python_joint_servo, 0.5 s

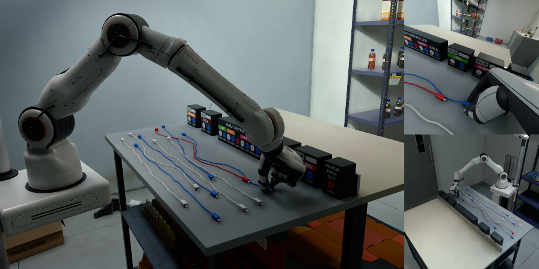R joints 49 42 87 38 58 -88, 593 -360 21, 1 37 -93, 99 -10 -3, 0, tips 22 51 176, 23 81 178, 9 63 91, -14 60 81, -31 59 74. Torso joints 528. Base. Camera -179 -1060 492, 57 77 -28, 80 -61 -4
arm.servo_j([0.861, 0.739, 1.524, 0.668, 1.011, -1.532])
arm.gripper.move(0.000)
arm.move_thumb(0.022, 0.051, 0.176)
arm.move_index(0.023, 0.081, 0.178)
arm.move_middle(0.009, 0.063, 0.091)
arm.move_ring(-0.014, 0.060, 0.081)
arm.move_little(-0.031, 0.059, 0.074)
torso.move(0.528)
base.move(0.000, 0.000, 0.000)

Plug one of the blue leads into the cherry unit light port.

arm.servo_j([0.861, 0.739, 1.524, 0.667, 1.010, -1.531])
arm.gripper.move(0.005)
arm.move_thumb(0.022, 0.048, 0.177)
arm.move_index(0.023, 0.084, 0.179)
arm.move_middle(0.009, 0.064, 0.090)
arm.move_ring(-0.014, 0.061, 0.080)
arm.move_little(-0.031, 0.058, 0.074)
